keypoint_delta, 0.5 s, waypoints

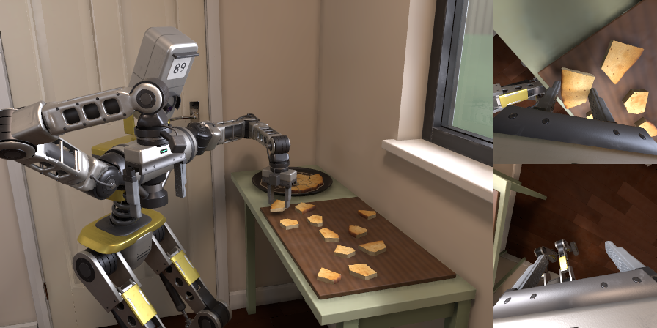R -179 333 809, 0 100 0, -58 0 -81, 110. L 104 599 1421, 0 100 0, 84 0 -54, 53. Base. Camera 650, -1 31 95, 100 2 0

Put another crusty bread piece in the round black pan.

R500500500 L537490671466500476531500522 B500500500
